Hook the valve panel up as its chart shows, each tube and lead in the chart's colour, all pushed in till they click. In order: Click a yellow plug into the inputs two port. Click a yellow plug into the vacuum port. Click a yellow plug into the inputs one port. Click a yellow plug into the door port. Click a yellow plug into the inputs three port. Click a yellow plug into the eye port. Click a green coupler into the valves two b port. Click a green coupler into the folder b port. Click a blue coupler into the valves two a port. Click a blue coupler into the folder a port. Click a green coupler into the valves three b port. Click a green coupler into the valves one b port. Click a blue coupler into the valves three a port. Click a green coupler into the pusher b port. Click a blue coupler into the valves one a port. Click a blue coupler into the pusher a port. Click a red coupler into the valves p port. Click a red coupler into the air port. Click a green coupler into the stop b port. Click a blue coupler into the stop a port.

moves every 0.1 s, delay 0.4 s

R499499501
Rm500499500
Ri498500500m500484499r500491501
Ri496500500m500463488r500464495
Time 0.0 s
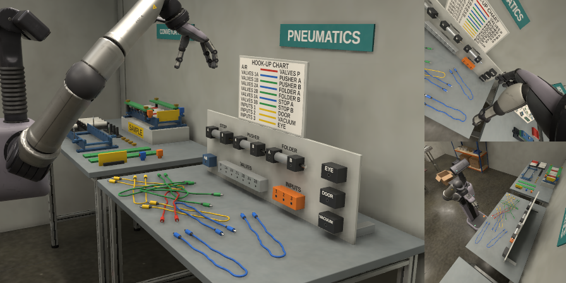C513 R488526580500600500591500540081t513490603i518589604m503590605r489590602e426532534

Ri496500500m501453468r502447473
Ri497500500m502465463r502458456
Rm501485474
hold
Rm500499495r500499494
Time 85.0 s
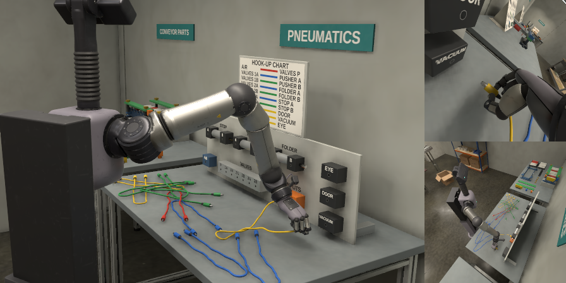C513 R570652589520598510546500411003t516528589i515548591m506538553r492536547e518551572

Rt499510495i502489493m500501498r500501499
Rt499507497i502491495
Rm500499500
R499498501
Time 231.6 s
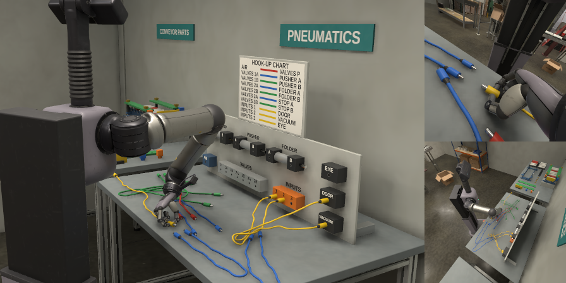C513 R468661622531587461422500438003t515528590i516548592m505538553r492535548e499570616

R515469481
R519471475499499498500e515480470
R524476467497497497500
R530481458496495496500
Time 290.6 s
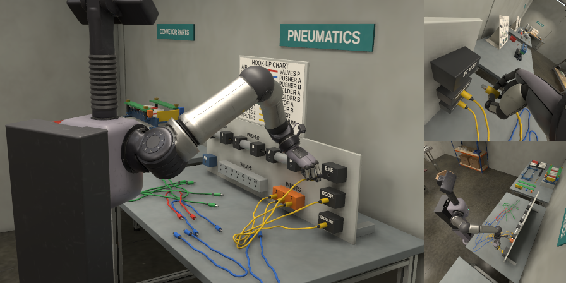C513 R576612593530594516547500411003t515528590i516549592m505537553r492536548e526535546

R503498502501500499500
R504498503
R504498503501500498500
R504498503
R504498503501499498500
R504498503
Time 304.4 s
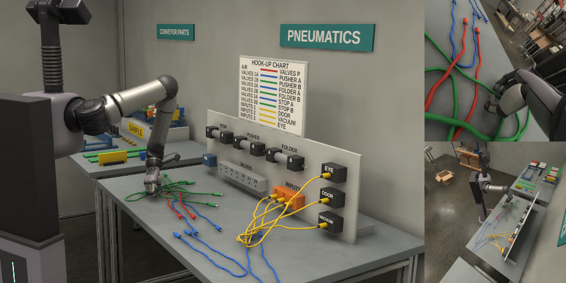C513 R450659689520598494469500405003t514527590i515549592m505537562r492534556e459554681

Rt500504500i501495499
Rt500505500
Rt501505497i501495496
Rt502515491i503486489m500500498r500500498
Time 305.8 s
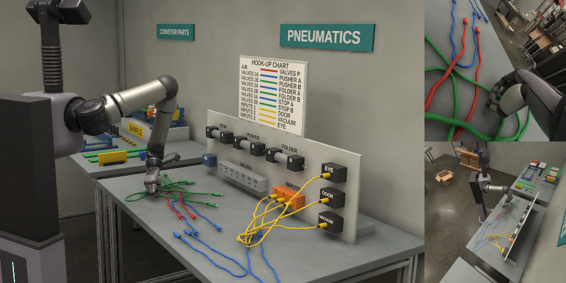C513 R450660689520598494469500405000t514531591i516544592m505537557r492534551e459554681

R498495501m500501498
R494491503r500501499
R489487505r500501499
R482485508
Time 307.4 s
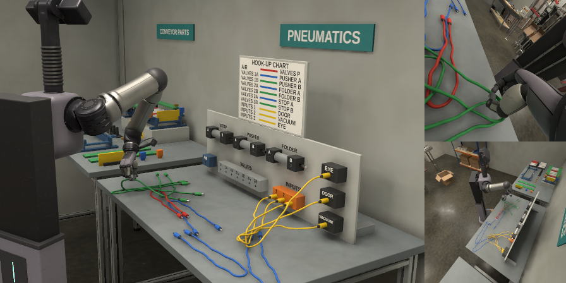C513 R422646703520598492464500407000t514531591i516544593m505538553r492536547e447548692

R472491515
R482494510500502500500e493505506
hold
hold
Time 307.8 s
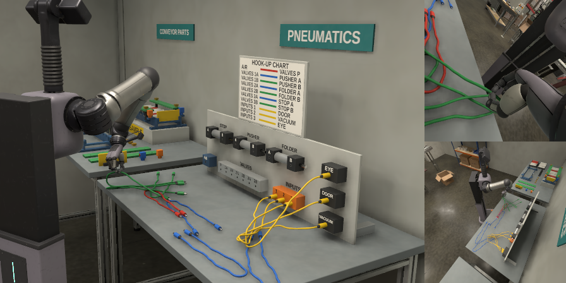C513 R408641711519598491460500408000t514531591i516544593m505538553r492536547e440549697

hold
hold
hold
R499500499
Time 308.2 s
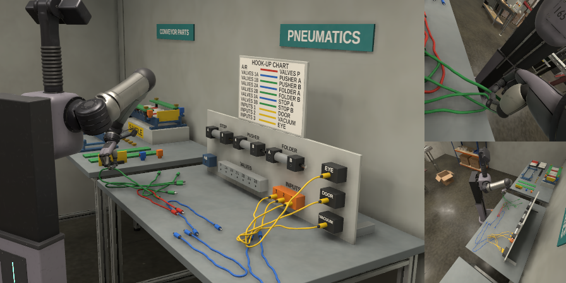C513 R404640714519598491458500409000t514531591i516544593m505538553r492536547e438550699

hold
hold
hold
R499493500501499500500
R499486502501499499500
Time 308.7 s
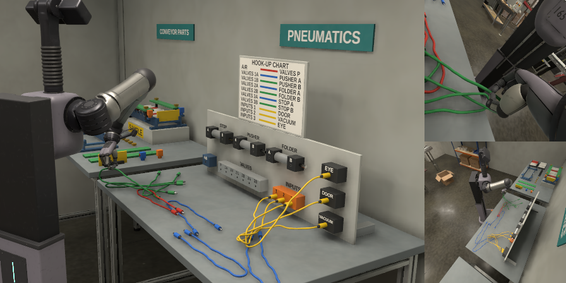C513 R404640714519598491458500409000t514531591i516544593m505538553r492536547e438550699

R498473504502498499500
R498463506503498498500
R498454508504497498500
R498450508504497498500
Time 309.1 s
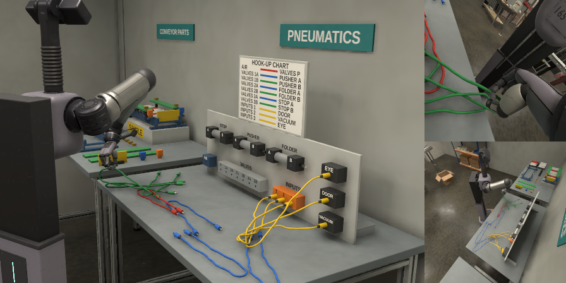C513 R404639714519598492459500409000t514531591i516544593m505538553r492536547e438548698

R499449508504497498500
R501448507504497498500
R505449505505497498500
R508449502505496498500
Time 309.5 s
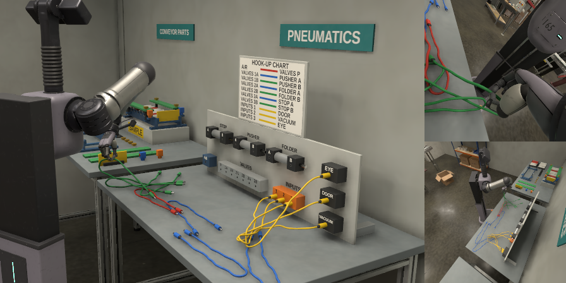C513 R403627716521598496461504408000t514531591i516544593m505538553r492536547e438540694

R513450499505496498500
R515450497505496498500
R517451497505496498500
R518451497506496498500
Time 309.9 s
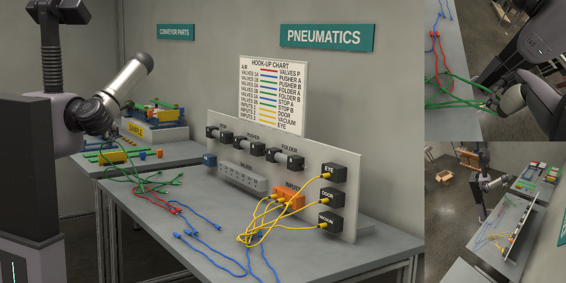C513 R404609719523597502465510407000t514531591i516544593m505538553r492536547e438531687

R519452496506496498500
R520453495506496498500
R524456494505496498500
R528458492504497498500
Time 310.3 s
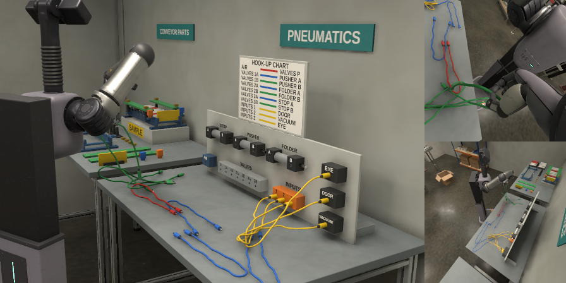C513 R410592718525596509470517406000t514531591i516544593m505538553r492536547e440524677

R532461491504497498500
R534462490504497498500
R534465490503497499500
R532467491503498499500
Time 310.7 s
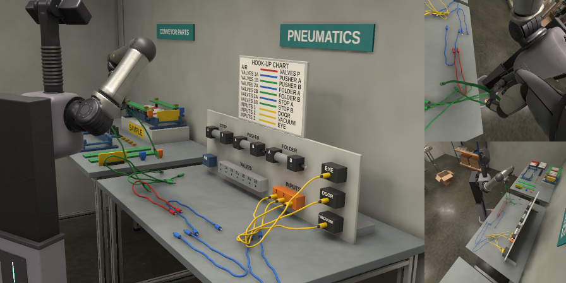C513 R418577717526595517475524406000t514531591i516544593m505538553r492536547e443521667

R525474493502498499500
R518481495502499499500
R509489497
hold
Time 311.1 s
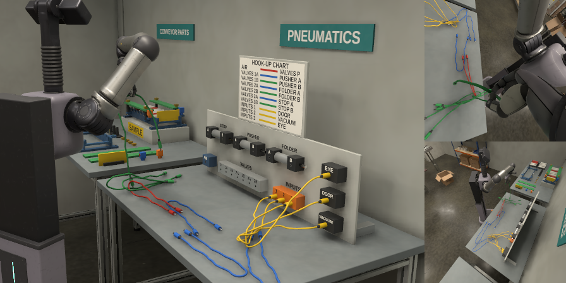C513 R429564714526594523478529407000t514531591i516544593m505538553r492536547e447520658

hold
hold
hold
hold
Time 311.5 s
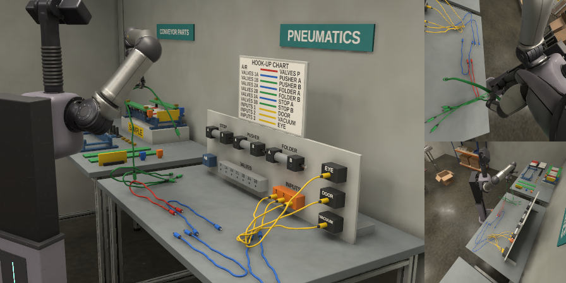C513 R436558712526593525479531407000t514531591i516544593m505538553r492536547e448520655

hold
R498499501
hold
hold
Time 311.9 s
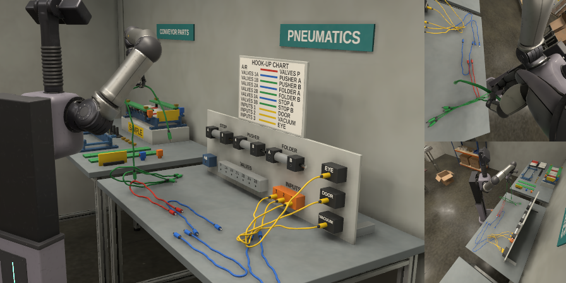C513 R436558712527593525479531407000t514531591i516544593m505538553r492536547e448520655

hold
hold
hold
hold
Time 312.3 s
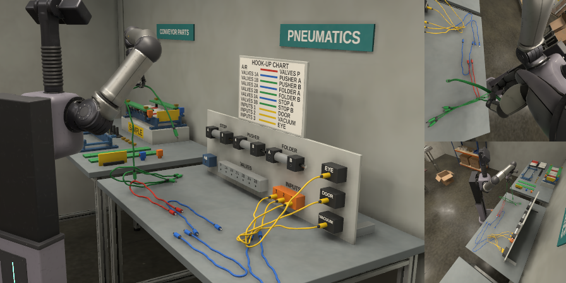C513 R436558712527593525479531407000t514531591i516544593m505538553r492536547e448520655

hold
hold
hold
hold
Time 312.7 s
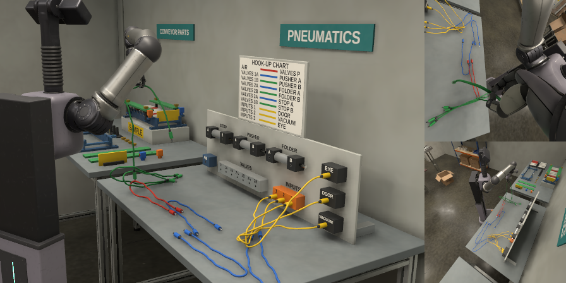C513 R436558712527593525479531407000t514531591i516544593m505538553r492536547e448520655

hold
hold
hold
hold
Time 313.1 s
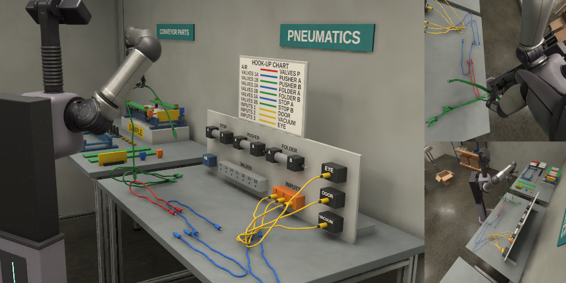C513 R436558712527593525479531407000t514531591i516544593m505538553r492536547e448520655

hold
hold
hold
hold
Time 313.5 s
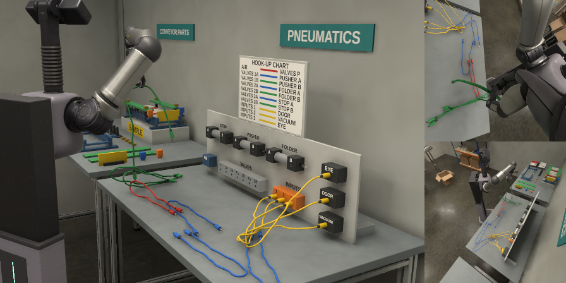C513 R436558712527593525479531407000t514531591i516544593m505538553r492536547e448520655

hold
hold
hold
hold
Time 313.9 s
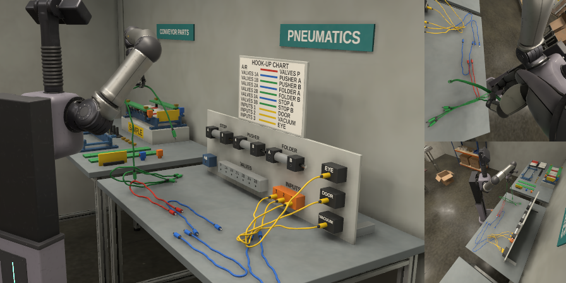C513 R436558712527593525479531407000t514531591i516544593m505538553r492536547e448520655

hold
hold
hold
hold
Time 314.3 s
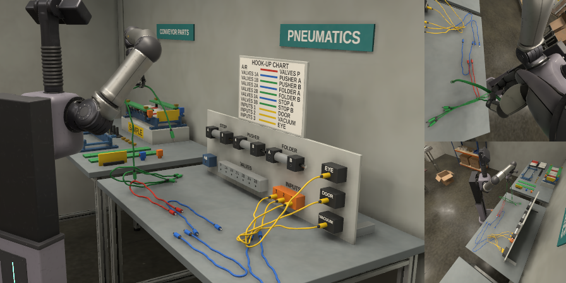C513 R436558712527593525479531407000t514531591i516544593m505538553r492536547e448520655

hold
hold
hold
hold
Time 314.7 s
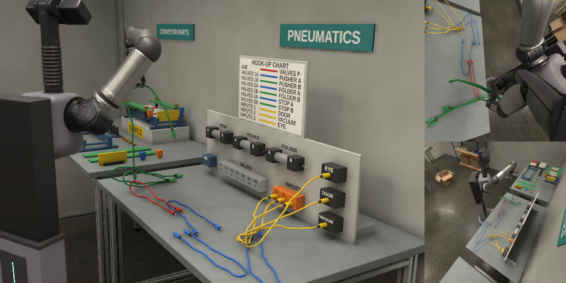C513 R436558712527593525479531407000t514531591i516544593m505538553r492536547e448520655

hold
hold
hold
hold
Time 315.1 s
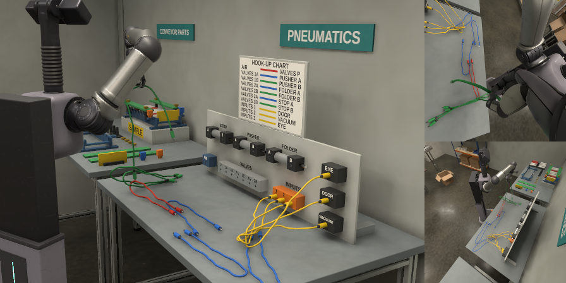C513 R436558712527593525479531407000t514531591i516544593m505538553r492536547e448520655

hold
hold
hold
hold
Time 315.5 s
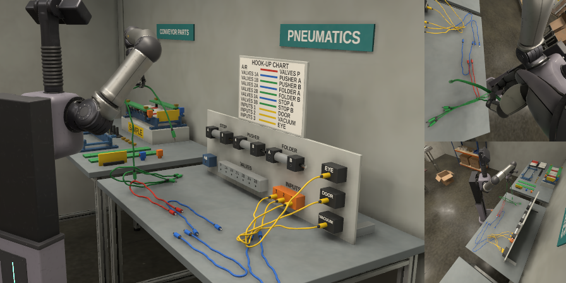C513 R436558712527593525479531407000t514531591i516544593m505538553r492536547e448520655

hold
hold
hold
hold
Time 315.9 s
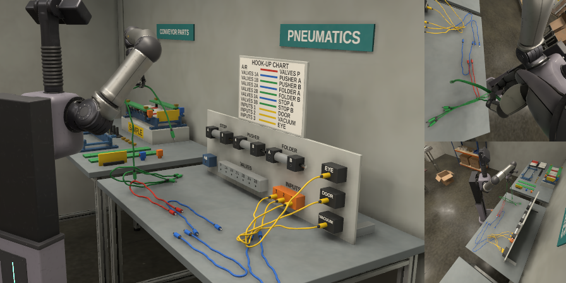C513 R436558712527593525479531407000t514531591i516544593m505538553r492536547e448520655

hold
hold
hold
R494500505500498500500
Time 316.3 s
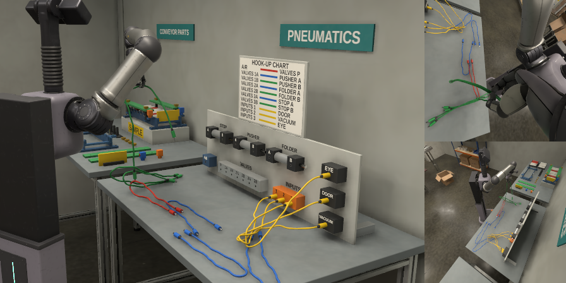C513 R436558712527593525479531407000t514531591i516544593m505538553r492536547e448520655

R489501512500495500500
R480502523500491500500
R473502533500487499500
R467503541500484499500
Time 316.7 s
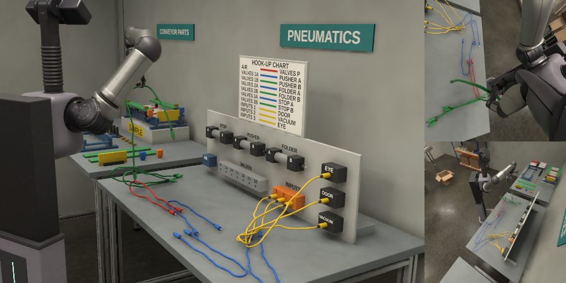C513 R436558712527593525479531407000t514531591i516544593m505538553r492536547e447520656

R465503544500482500500
R465504544500482500500
R467503541501483500500
R473503533501487500500
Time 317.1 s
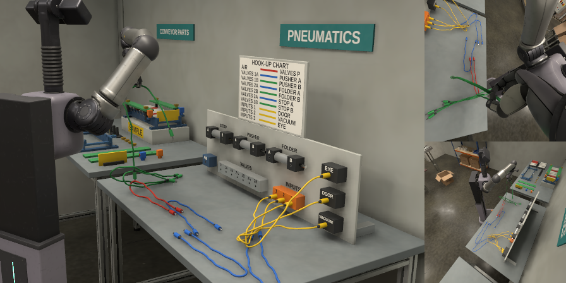C513 R430558720524593527490531405000t514531591i516544593m505538553r492536547e442519665

R479501524501490500500
R488501514
hold
hold
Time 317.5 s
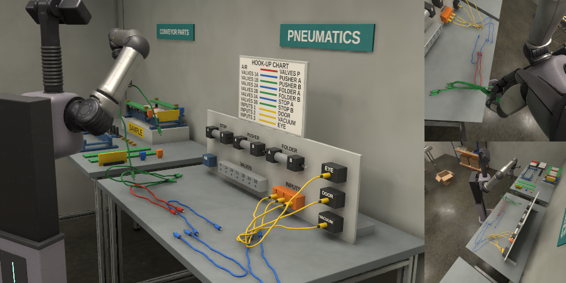C513 R418560735518593532510530405000t514531591i516544593m505538553r492536547e432521678

hold
hold
hold
R499499499
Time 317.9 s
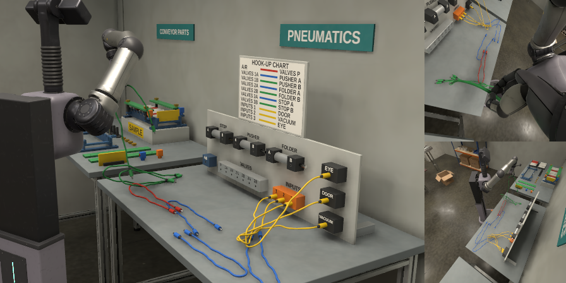C513 R414560740516593533516531406000t514531591i516544593m505538553r492536547e429521681

hold
R500498499
hold
hold
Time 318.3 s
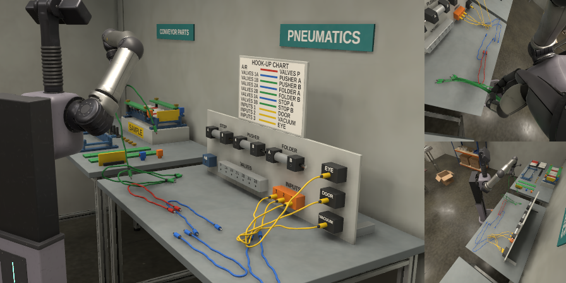C513 R414560740516593533516531406000t514531591i516544593m505538553r492536547e430521681

hold
hold
hold
hold
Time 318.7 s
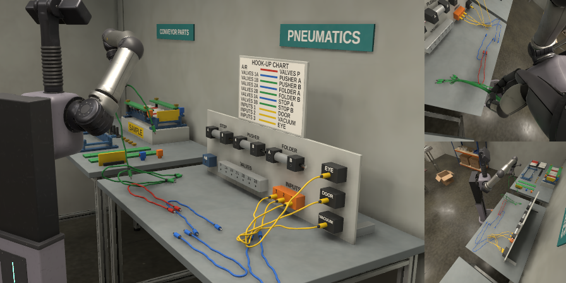C513 R414560740516593533516531406000t514531591i516544593m505538553r492536547e430521681

hold
hold
hold
hold
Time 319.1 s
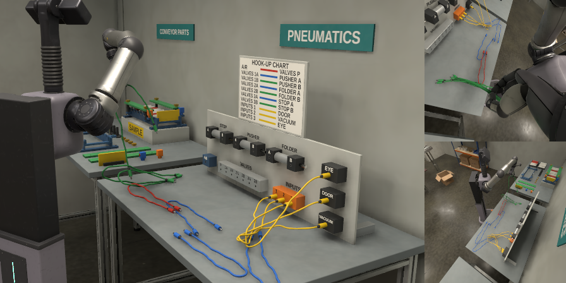C513 R414560740516593533516531406000t514531591i516544593m505538553r492536547e430521681

hold
hold
hold
hold
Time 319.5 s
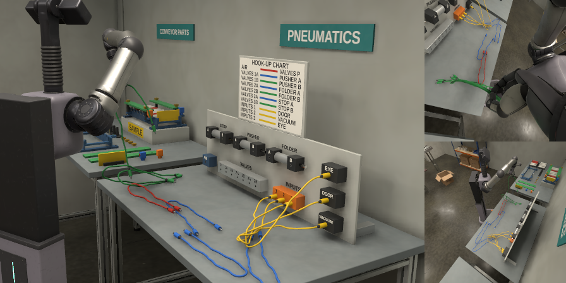C513 R414560740516593533516531406000t514531591i516544593m505538553r492536547e430521681

hold
hold
hold
hold
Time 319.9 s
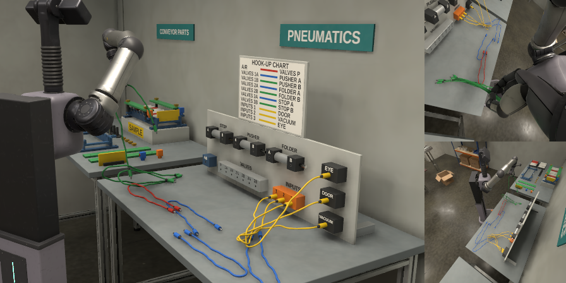C513 R414560740516593533516531406000t514531591i516544593m505538553r492536547e430521681

hold
hold
hold
hold
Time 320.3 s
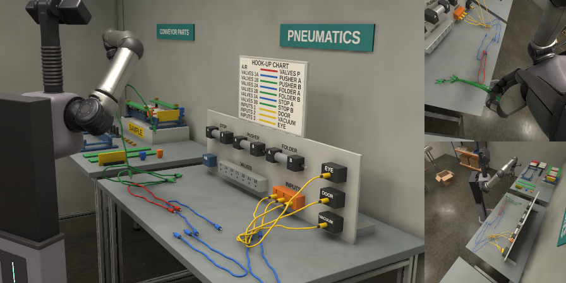C513 R414560740516593533516531406000t514531591i516544593m505538553r492536547e430521681

hold
hold
hold
hold
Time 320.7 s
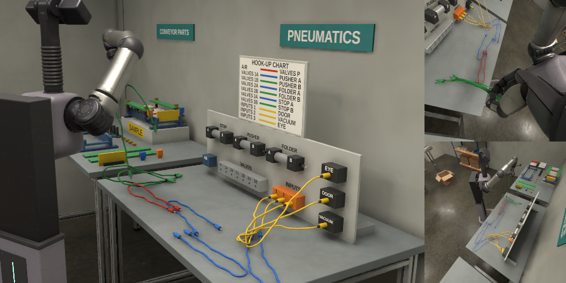C513 R414560740516593533516531406000t514531591i516544593m505538553r492536547e430521681

R499504497
R499509495
R499518491
R499524487
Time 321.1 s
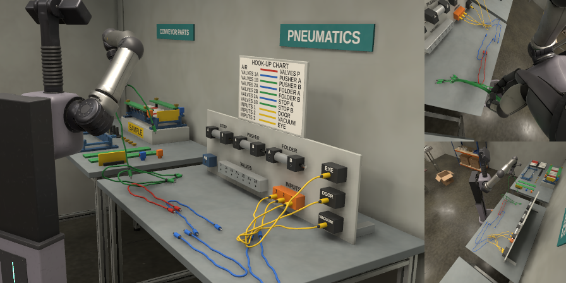C513 R414560740516593533516531406000t514531591i516544593m505538553r492536547e430521681

R498527483
R495525479
R490518474
R486511470
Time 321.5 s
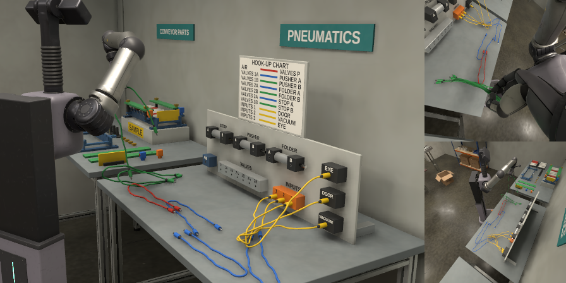C513 R414564738516593533516531406000t514531591i516544593m505538553r492536547e432521679

R482505467
R481502465
R482500466
R485496467
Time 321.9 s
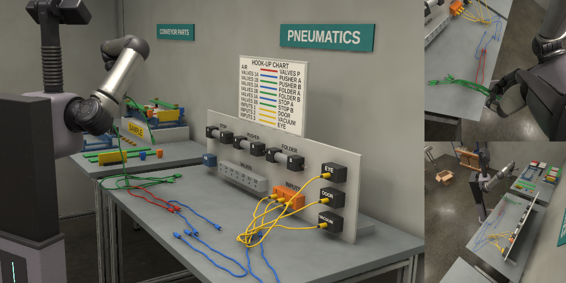C513 R413572731516593533516531406000t514531591i516544593m505538553r492536547e436521675

R492488472
R500478478
R510467484
R516460488
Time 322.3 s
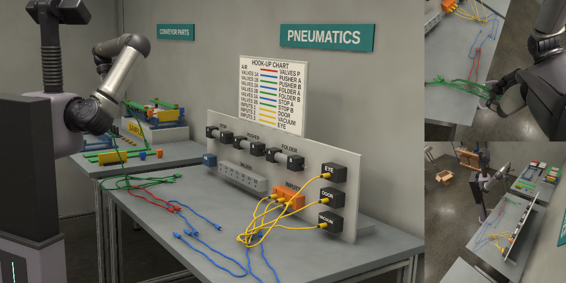C513 R407573719516593534516531406000t514531591i516544593m505538553r492536547e437518668

R519457490
R519459491t505525480
R515466493e497494484
R510475496e491491484
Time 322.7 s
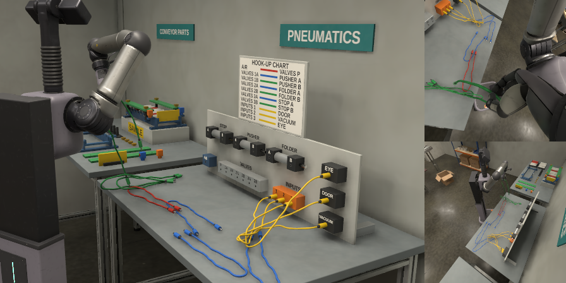C513 R408564711516593534516531406000t514531591i516544593m505538553r492536547e439516661

R505486498e490491488
Re493495494
hold
hold
